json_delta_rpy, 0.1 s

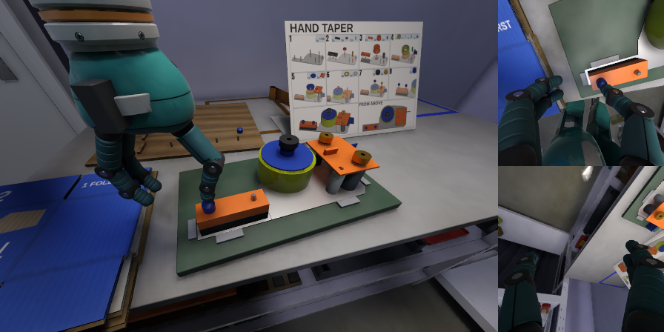R 343 -250 276, 32 -12 -94, 35 94 0, 126, tips 0 -75 146, 12 74 147, -12 74 147. L 265 187 97, 0 0 -100, 43 -90 0, 57, tips 0 39 147, 12 -35 147, -12 -35 147. Base. Head 28 40. Camera 183 40 254, 68 36 -64, 47 -88 0

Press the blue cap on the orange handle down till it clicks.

{"left": {"grip": 0.43}}
